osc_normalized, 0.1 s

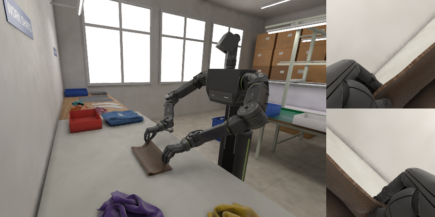R 596 -144 56, 52 2 -85, 85 4 52, 0, tips 14 32 106, 22 40 105, 6 42 107, -11 39 103, -23 40 92. L 608 108 57, 52 -6 -85, -84 11 -52, 0, tips 14 -36 103, 16 -49 105, 4 -49 105, -10 -43 102, -23 -45 92. Base. Camera 987 729 514, -49 -84 -24, -87 49 3

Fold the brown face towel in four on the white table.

[-0.015, -0.001, -0.032, -0.003, -0.031, -0.001, 1.00, 0.000, 0.000, 0.000, 0.000, 0.000, 0.000, 0.000, 0.000, 0.000, 0.000, 0.000, 0.000, 0.000, 0.000, 0.000, -0.022, 0.005, -0.028, 0.007, -0.029, -0.001, 1.00, 0.000, 0.000, 0.000, 0.000, 0.000, 0.000, 0.000, 0.000, 0.000, 0.000, 0.000, 0.000, 0.000, 0.000, 0.000, 0.000, 0.000, 0.000]
